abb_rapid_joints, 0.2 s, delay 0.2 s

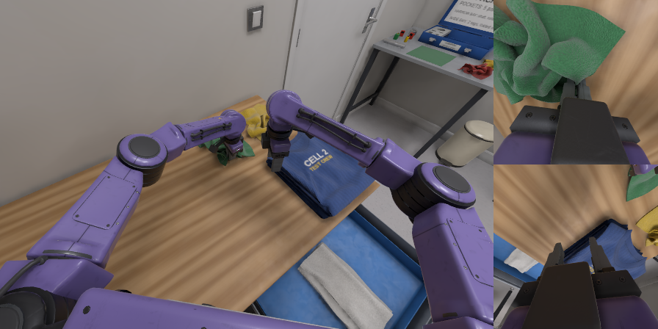R joints 83 16 99 78 -59 -117 -5, 541 -22 984, 0 0 -100, 97 25 0, 51. L joints 86 9 62 43 -59 -77 7, 666 153 837, 12 10 -99, -74 -65 -16, 9. Torso joints 779. Base. Head 8 52. Camera 122 9 1488, 61 9 -79, 14 -99 0
T_ROB_R: MoveAbsJ [83.2,16.1,98.7,77.9,-58.8,-116.8,-4.6], vmax, fine, tool0;
T_ROB_R: g_MoveTo 51.1;
T_ROB_L: MoveAbsJ [85.9,9.4,61.9,42.9,-58.9,-76.7,7.3], vmax, fine, tool0;
T_ROB_L: g_MoveTo 9.3;
Set_torso [779.2];
Set_base [0.0,0.0,0.0];
Set_head [7.9,52.0];

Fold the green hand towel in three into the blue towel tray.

T_ROB_R: MoveAbsJ [83.1,15.7,98.7,77.2,-58.8,-116.9,-4.9], vmax, fine, tool0;
T_ROB_L: MoveAbsJ [84.3,7.9,62.5,38.5,-57.8,-77.4,4.7], vmax, fine, tool0;
T_ROB_L: g_MoveTo 5.1;
Set_base [0.2,0.0,0.0];
